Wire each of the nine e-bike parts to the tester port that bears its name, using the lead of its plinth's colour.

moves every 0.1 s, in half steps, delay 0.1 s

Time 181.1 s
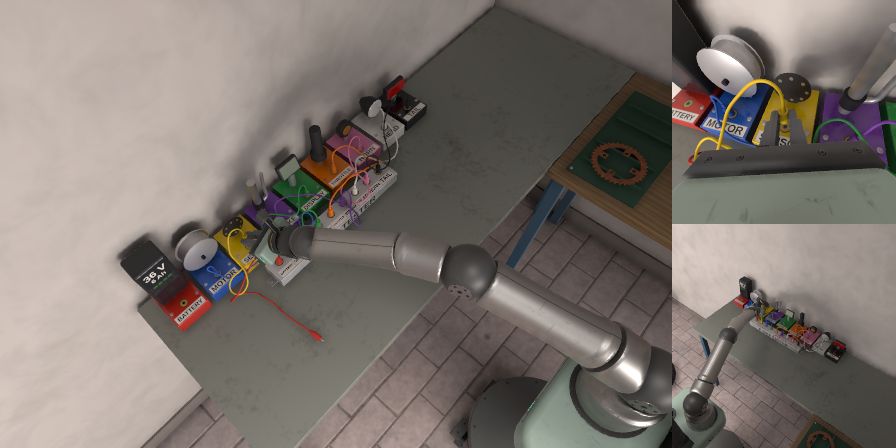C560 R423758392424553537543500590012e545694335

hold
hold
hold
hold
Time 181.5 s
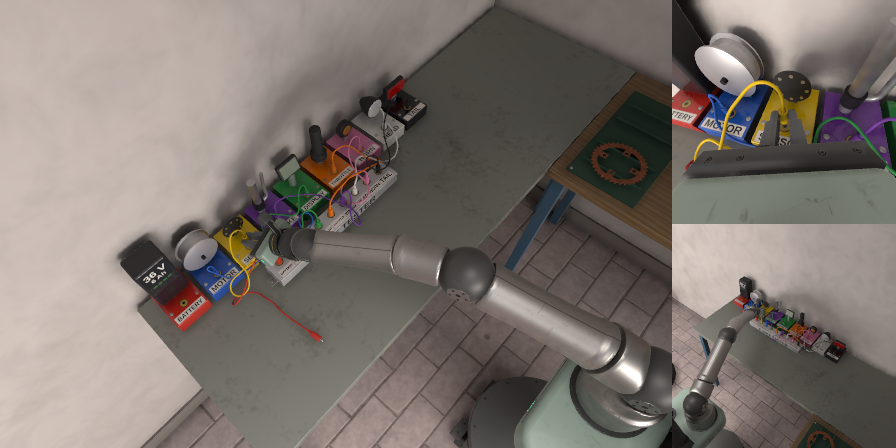C560 R423759391424553537544500590012e545695334

R500510500
R500520498
R500522500
R500522500
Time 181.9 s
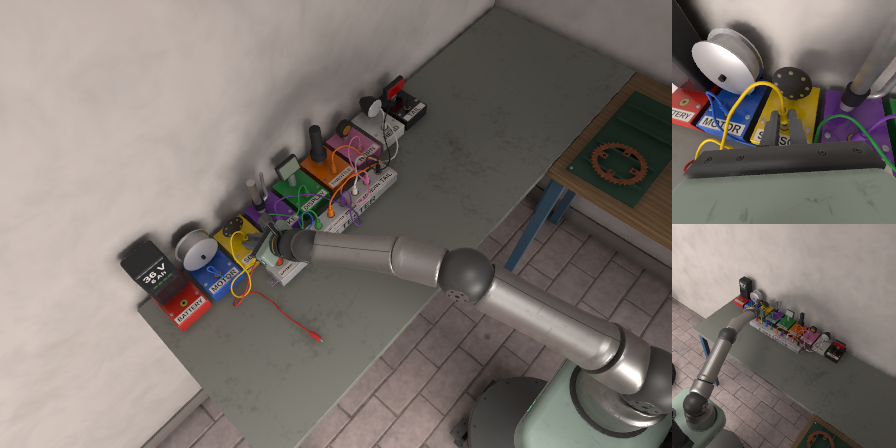C560 R423761391424553537544500590012e544696334

R502532500500500498500
R502542498498500496500
R506554497495500495500
R508558497495498493500
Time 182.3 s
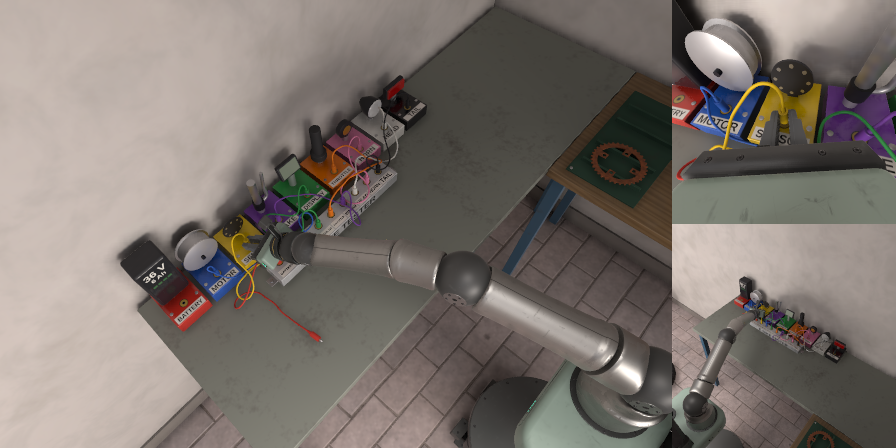C560 R423764391424553538544500590012e543698334

R508556497
R508552497497500492500
R506534497497500494500
R506516497498500498500
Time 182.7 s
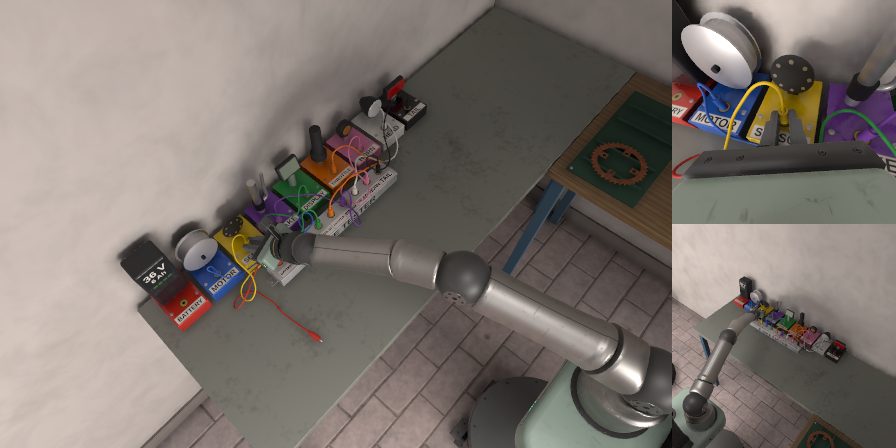C560 R423764391424553537544500590012e543699335

R504504500500500500500
R504498500500500502500
R504496500
hold
